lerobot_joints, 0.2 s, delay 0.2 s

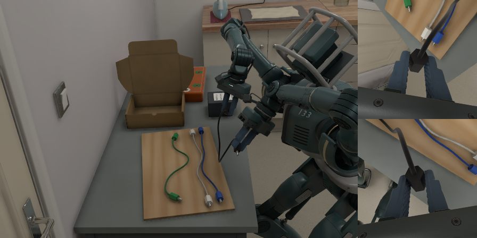R joints 148 41 -106 125 -56 86 43, 321 -134 1007, 25 -4 -97, 55 -81 18, 21. L joints 150 31 -109 133 -82 74 13, 370 92 1002, 64 2 -76, -76 -10 -64, 22. Torso joints 228. Base. Camera 792 1124 1730, -19 -85 -49, -96 26 -7
{"right_j1.pos": 147.7, "right_j2.pos": 40.5, "right_j3.pos": -105.6, "right_j4.pos": 125.2, "right_j5.pos": -56.3, "right_j6.pos": 85.8, "right_j7.pos": 42.8, "right_grip.pos": 19, "left_j1.pos": 149.9, "left_j2.pos": 31.5, "left_j3.pos": -108.5, "left_j4.pos": 132.5, "left_j5.pos": -82.4, "left_j6.pos": 74.4, "left_j7.pos": 12.6, "left_grip.pos": 20, "t1.pos": 227.9, "forward.pos": 0.0, "left.pos": 0.0, "turn_left.pos": 0.0}

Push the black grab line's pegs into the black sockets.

{"right_j1.pos": 147.7, "right_j2.pos": 40.6, "right_j3.pos": -105.6, "right_j4.pos": 125.3, "right_j5.pos": -56.3, "right_j6.pos": 85.8, "right_j7.pos": 42.8, "right_grip.pos": 1, "left_j1.pos": 150.0, "left_j2.pos": 31.4, "left_j3.pos": -108.5, "left_j4.pos": 132.5, "left_j5.pos": -82.3, "left_j6.pos": 74.4, "left_j7.pos": 12.6, "left_grip.pos": 0, "t1.pos": 227.9, "forward.pos": -8.6, "left.pos": -26.3, "turn_left.pos": -0.6}
